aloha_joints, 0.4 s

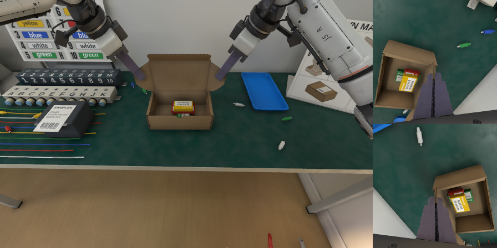R joints 75 29 -48 81 -109 96 -16, 607 -139 956, 29 31 -90, -83 55 -8, 2. L joints 106 32 -101 73 -70 67 -25, 622 124 955, 26 -34 -90, 89 46 8, 2. Torso joints 275. Base. Head -3 49. Camera 147 -4 1241, 66 -3 -75, -5 -100 0
[1.857, 0.559, -1.764, 1.272, -1.224, 1.177, -0.438, 0.01, 1.317, 0.503, -0.842, 1.408, -1.897, 1.669, -0.271, 0.01, 0.275, 0.000, 0.000, 0.000, -0.050, 0.849]

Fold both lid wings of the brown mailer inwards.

[2.000, 0.537, -1.925, 1.525, -1.416, 1.061, 0.425, 0.00, 1.291, 0.466, -0.888, 1.616, -2.111, 1.730, 0.450, 0.00, 0.274, 0.000, 0.000, 0.000, -0.051, 0.849]
